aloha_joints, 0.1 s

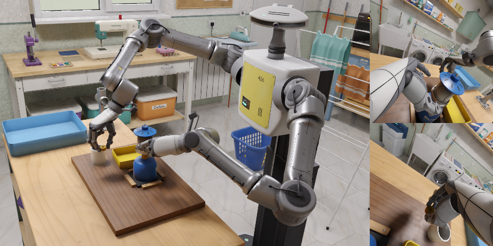R joints 101 47 -108 86 -105 43 -112, 709 -109 148, -1 0 -100, 100 9 -1, 18, tips 16 33 134, 25 67 135, 6 67 134, -11 46 60. L joints 36 51 -34 122 -135 46 -86, 560 30 202, 9 -86 -50, -99 -10 0, 59, tips 10 0 134, 16 -102 135, 7 -47 80, -11 -43 71. Torso joints 788. Base. Camera 919 1141 818, -36 -84 -41, -92 38 4
[0.629, 0.886, -0.599, 2.130, -2.363, 0.795, -1.495, 0.57, 0.010, 0.000, 0.134, 0.016, -0.102, 0.135, 0.007, -0.047, 0.080, -0.011, -0.043, 0.071, 1.762, 0.819, -1.888, 1.501, -1.841, 0.753, -1.961, 0.17, 0.016, 0.033, 0.134, 0.025, 0.067, 0.135, 0.006, 0.067, 0.134, -0.011, 0.046, 0.060, 0.788, 0.000, 0.000, 0.000]

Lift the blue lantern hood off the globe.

[0.789, 0.924, -0.616, 2.124, -2.227, 0.915, -1.533, 0.57, 0.011, 0.001, 0.134, 0.016, -0.103, 0.135, 0.007, -0.047, 0.080, -0.011, -0.044, 0.071, 1.686, 0.754, -1.903, 1.381, -1.906, 0.751, -1.865, 0.03, 0.016, 0.046, 0.130, 0.024, 0.060, 0.133, 0.006, 0.061, 0.132, -0.011, 0.045, 0.061, 0.788, 0.000, 0.000, 0.000]
